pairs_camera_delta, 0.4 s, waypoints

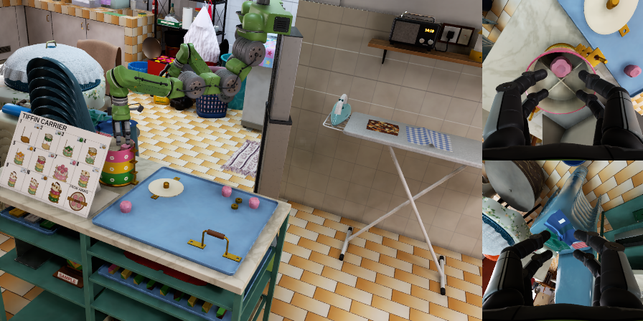R -442 -425 2397, -61 66 44, 36 72 -59, 35, tips 18 -26 147, 18 25 146, -18 25 146, -18 -26 146. L -482 -90 1712, -10 88 47, 38 47 -80, 48, tips 18 32 147, 18 -32 146, -18 -32 146, -18 32 146. Base. Camera 1761, 11 -88 -46

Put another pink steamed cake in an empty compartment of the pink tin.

R: position x=+1 y=+0 z=+0 grip=+1 thumb thumb_x=+0 thumb_y=+0 thumb_z=+0 index index_x=+0 index_y=+0 index_z=+0 middle middle_x=+0 middle_y=+0 middle_z=+0 ring ring_x=+0 ring_y=+0 ring_z=+0 | L: position x=+96 y=-13 z=-36 rotation rx=+0.8 ry=-5.8 rz=-3.4 grip=+4 thumb thumb_x=+0 thumb_y=+1 thumb_z=+0 index index_x=+0 index_y=-2 index_z=+0 middle middle_x=+0 middle_y=-1 middle_z=+0 ring ring_x=+0 ring_y=+1 ring_z=+0 | base forward=+0 left=+0 turn_left=+0.0
